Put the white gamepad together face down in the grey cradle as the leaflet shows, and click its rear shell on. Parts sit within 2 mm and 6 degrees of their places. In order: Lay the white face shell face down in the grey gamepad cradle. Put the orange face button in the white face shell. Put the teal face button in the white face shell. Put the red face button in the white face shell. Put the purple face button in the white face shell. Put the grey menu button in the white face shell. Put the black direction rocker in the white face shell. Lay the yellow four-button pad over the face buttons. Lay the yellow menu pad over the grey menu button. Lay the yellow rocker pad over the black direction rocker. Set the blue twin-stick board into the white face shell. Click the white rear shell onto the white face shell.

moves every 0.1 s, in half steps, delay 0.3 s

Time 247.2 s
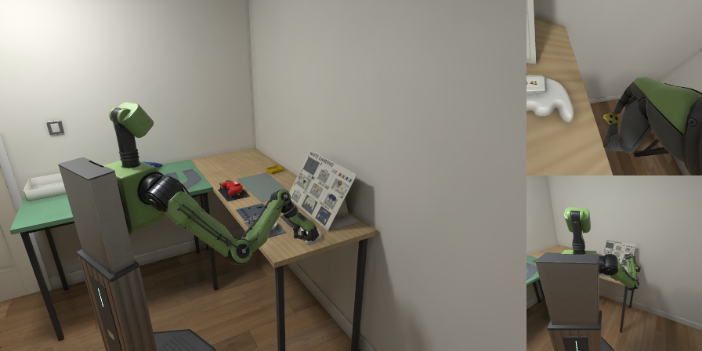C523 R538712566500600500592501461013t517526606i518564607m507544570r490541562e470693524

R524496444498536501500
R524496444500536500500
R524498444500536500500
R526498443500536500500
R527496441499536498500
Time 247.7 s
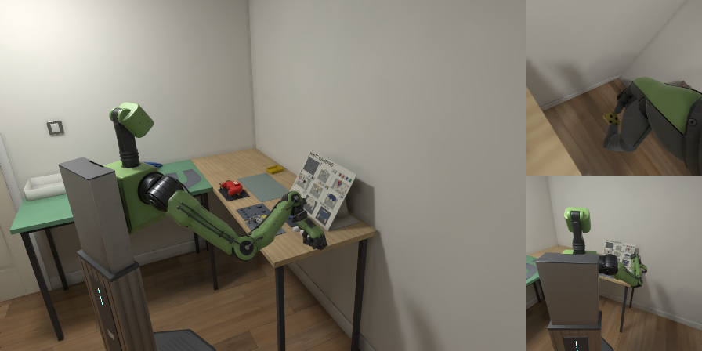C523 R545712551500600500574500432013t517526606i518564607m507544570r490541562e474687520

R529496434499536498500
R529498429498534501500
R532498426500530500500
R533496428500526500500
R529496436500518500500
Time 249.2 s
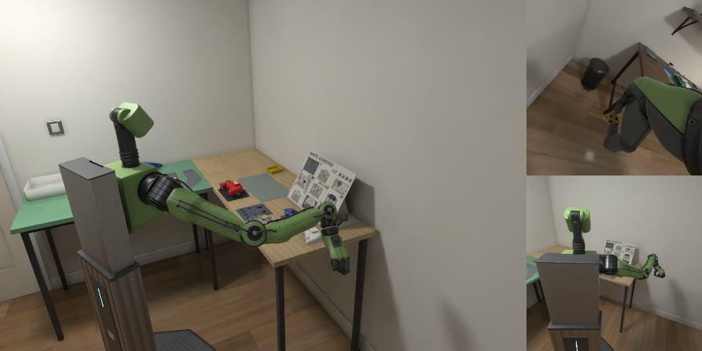C523 R562710513500600500526500403013t517526606i518564607m507544570r490541562e485670516

R497498499 B487500526
R498496501 B482499537
B476499546
R497500503 B472499553
B468498560
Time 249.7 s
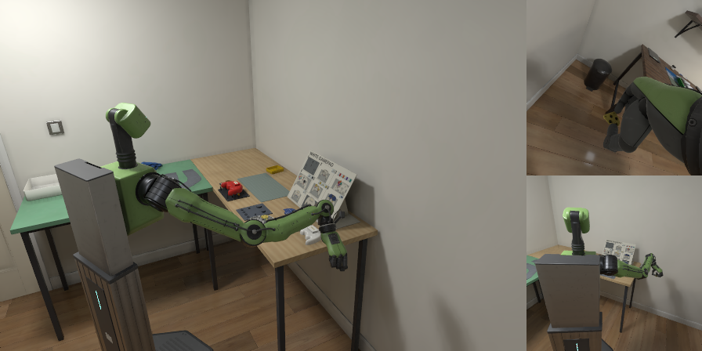C523 R561710521499600500531500405013t517526606i518564607m507544570r490541562e484670519

B465498568
B463497571
R500498500 B461497575
B459497577
R500500500 B459497577
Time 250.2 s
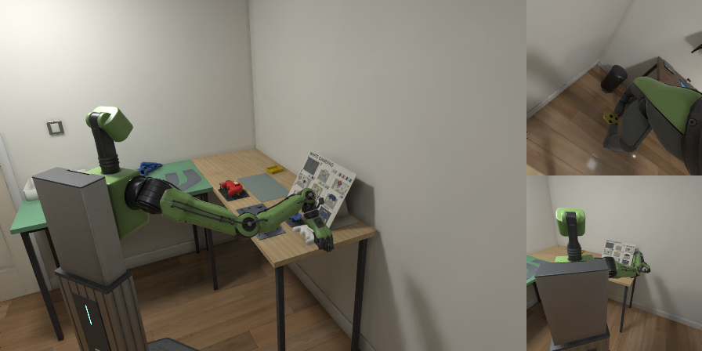C523 R551710552500600500551500414013t517526606i518564607m507544570r490541562e477670531

B460497577
B460497576
B462497572
B464497567
B468498561
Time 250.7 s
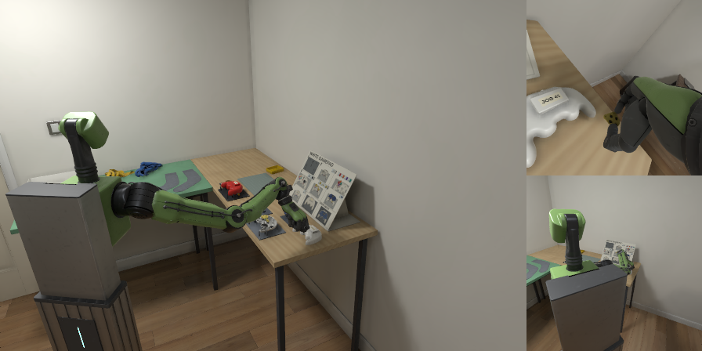C523 R528710587500600500575500433013t517526606i518564607m507544570r490541562e464670546

B471498553
R503500501 B476498545
B480499537
R502500499 B486499526
B491499518
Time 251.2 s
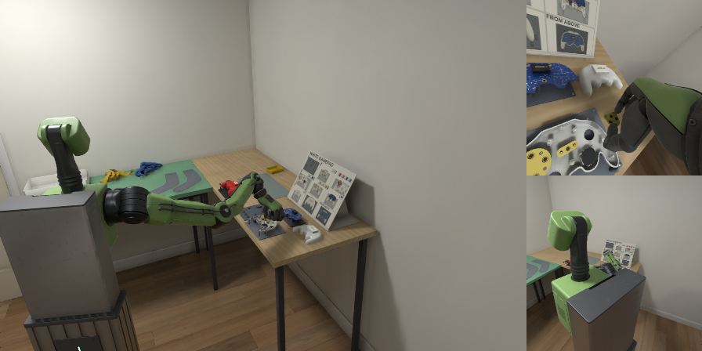C523 R503710610500600500588500453013t517526606i518564607m507544570r490541562e449670554

R502500499
hold
hold
hold
hold
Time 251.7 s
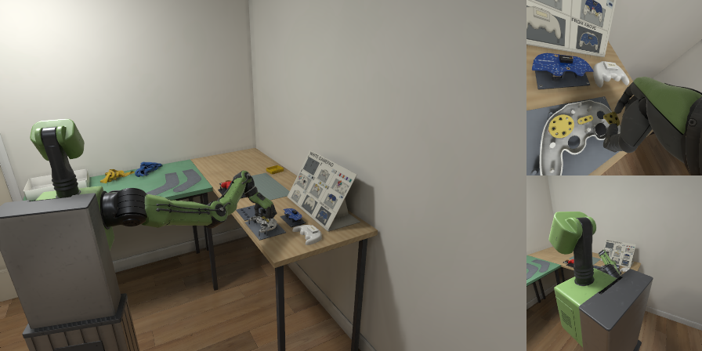C523 R495710615500600500591500459013t517526606i518564607m507544570r490541562e444670556

hold
R498506501500502500500 B500500500
R496514501503504501500
R494516502503508501500
R494516500504512500500
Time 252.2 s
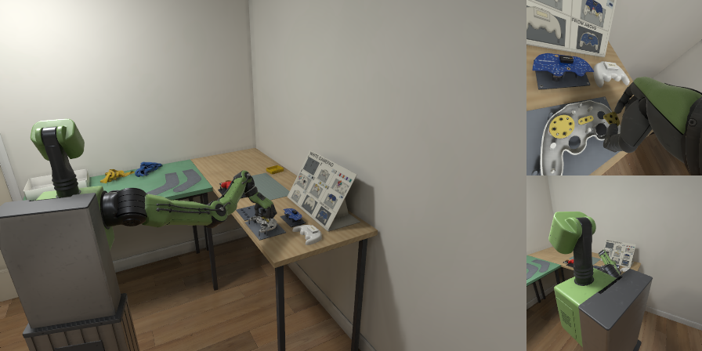C523 R495710615500600500591500459013t517526606i518564607m507544570r490541562e444670556

R496518500504512500500
R498520501504510500500
R500520500503506501500
R500516500
R500508500
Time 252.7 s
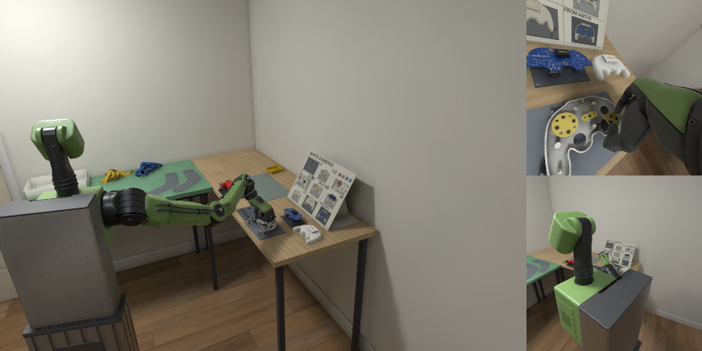C523 R493715615499600503587502451013t517526606i518564607m507544570r490541562e442671557

hold
hold
R500506500500498500500
R500512500500496500500
R500512500
R498508501500498500500
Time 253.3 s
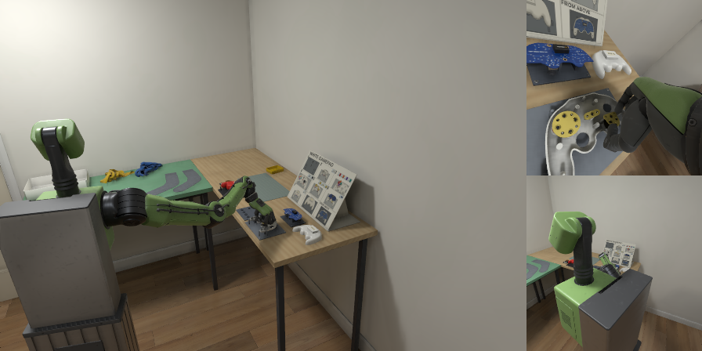C523 R494718615498600504586503450013t517526606i518564607m507544570r490541562e442671558

R498506501
R500502500
hold
hold
Ri500499500
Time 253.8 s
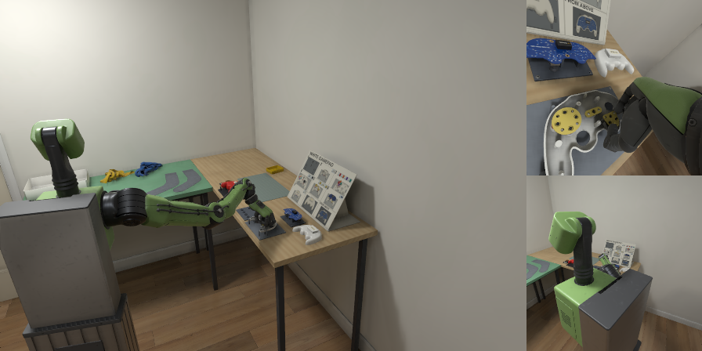C523 R494720615498600503588503452013t517526606i518563607m507544570r490541562e441672558

Ri500500501
Rt500498500i500502500
Rt500497500i500503500
Rt499495500i499505500
Rt499495500i499507500m500500501r500500501
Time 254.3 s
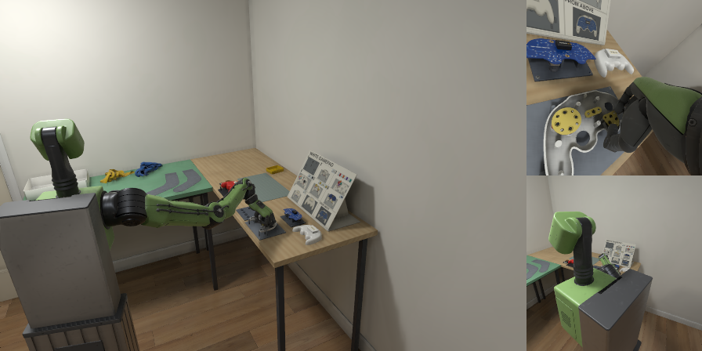C523 R494720615499600503588503452013t517526606i518564607m507544570r490541562e441672558

Rt500497500m500500502r500499502
Rt501500500m500500503r500499503
Ri500501501
Ri500501501m500500502r500500502
hold
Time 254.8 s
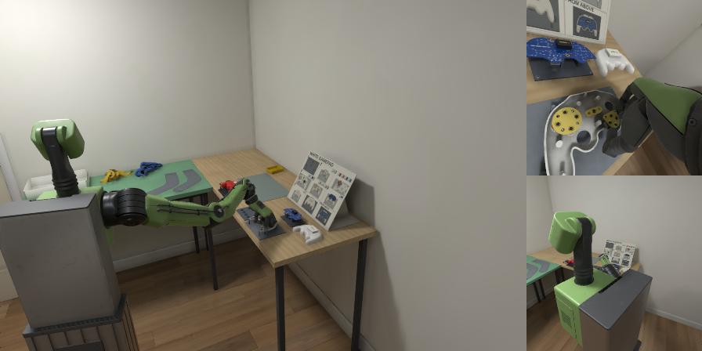C523 R494721615498600503588503452023t516520606i517571607m507543572r490540564e441672558

hold
R499490498
R499482498500502500500
R500472500
R498464501500502500500
R500464500
R499466498
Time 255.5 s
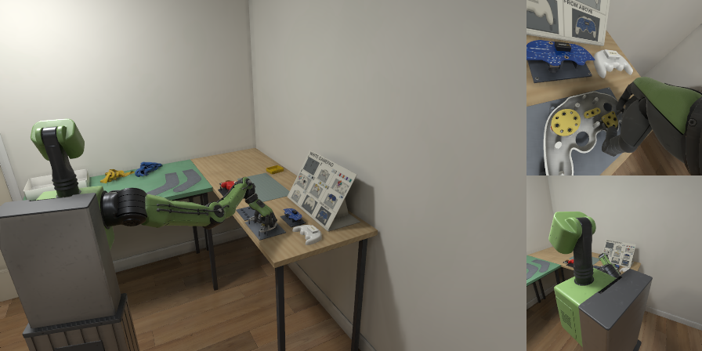C523 R494719615499600503587503451022t517521606i517573608m507543574r490540566e442672558

R499472498
R500480500
hold
hold
hold
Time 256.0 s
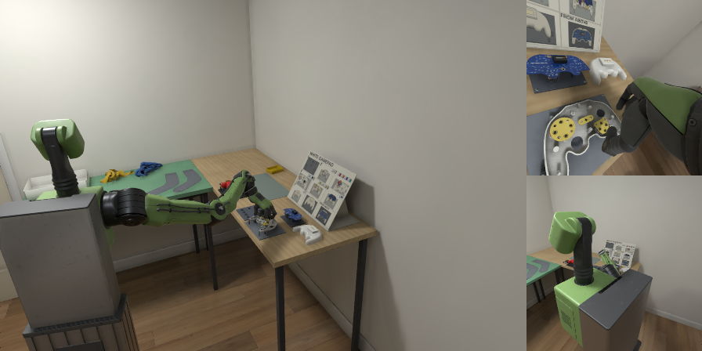C523 R494710615499600503587503450022t517521606i517573608m507543574r490540566e443669558

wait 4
Rt500500502i500501502m500500501
Rt501495509i500508511m499501512
Rt501484516i502520516m498511532
Rt501473515i504526513m499539546
Rt498473507i505523505m501559537
